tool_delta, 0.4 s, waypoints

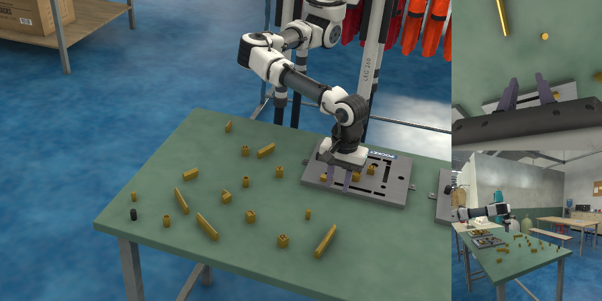R 299 834 1041, -1 100 0, -89 0 45, 32. Base. Camera 927, 1 57 82, 100 -1 0

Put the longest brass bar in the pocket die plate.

R629481537500500509500 B500500500
